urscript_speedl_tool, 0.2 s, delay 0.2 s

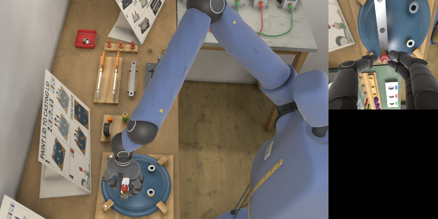R -56 1262 677, 0 100 0, 99 0 -16, 28, tips 0 -26 177, 15 24 178, -15 25 178. Base. Camera 1389, 5 77 64, 100 -7 0

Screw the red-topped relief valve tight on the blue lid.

speedl(in_tool([-0.005, 0.000, 0.001, -0.01, 0.00, -1.98]), a=5)
rq_move(208)
set_thumb([0.000, 0.000, 0.000])
set_index([0.000, 0.000, 0.000])
set_middle([0.000, 0.000, 0.000])
set_base([0.000, 0.000, 0.00])
